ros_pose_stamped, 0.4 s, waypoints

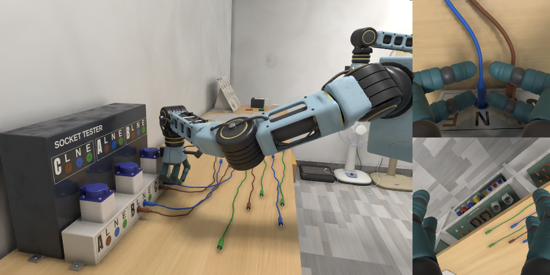R 346 -249 268, 0 0 -100, 0 100 0, 112, tips 19 -66 131, 19 66 131, -19 66 131, -19 -66 131. L 544 415 25, -1 0 -100, -60 80 0, 10, tips 19 14 108, 19 -12 108, -19 -14 107, -19 14 107. Base. Camera -223 856 416, 78 -57 -26, -59 -81 0
right_pose: {position: {x: 0.3464, y: -0.2490, z: 0.2681}, orientation: {x: 0.000, y: -1.000, z: 0.001, w: 0.002}}
right_gripper: {position: 0.1117}
right_thumb: {thumb_x: 0.0186, thumb_y: -0.0659, thumb_z: 0.1312}
right_index: {index_x: 0.0186, index_y: 0.0657, index_z: 0.1312}
right_middle: {middle_x: -0.0186, middle_y: 0.0657, middle_z: 0.1312}
right_ring: {ring_x: -0.0186, ring_y: -0.0657, ring_z: 0.1312}
left_pose: {position: {x: 0.5435, y: 0.4146, z: 0.0248}, orientation: {x: 0.317, y: -0.949, z: 0.000, w: 0.006}}
left_gripper: {position: 0.0103}
left_thumb: {thumb_x: 0.0186, thumb_y: 0.0144, thumb_z: 0.1078}
left_index: {index_x: 0.0186, index_y: -0.0120, index_z: 0.1076}
left_middle: {middle_x: -0.0186, middle_y: -0.0136, middle_z: 0.1067}
left_ring: {ring_x: -0.0186, ring_y: 0.0136, ring_z: 0.1068}
base: {forward: 0.0000, left: 0.0000, turn_left: 0.000}

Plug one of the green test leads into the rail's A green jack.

right_pose: {position: {x: 0.3448, y: -0.2498, z: 0.2685}, orientation: {x: 0.000, y: -1.000, z: 0.000, w: 0.001}}
left_pose: {position: {x: 0.4614, y: 0.4024, z: 0.0603}, orientation: {x: 0.518, y: -0.855, z: 0.003, w: 0.008}}
left_gripper: {position: 0.0309}
left_thumb: {thumb_x: 0.0186, thumb_y: 0.0234, thumb_z: 0.1088}
left_index: {index_x: 0.0186, index_y: -0.0240, index_z: 0.1086}
left_middle: {middle_x: -0.0186, middle_y: -0.0236, middle_z: 0.1087}
left_ring: {ring_x: -0.0186, ring_y: 0.0236, ring_z: 0.1088}
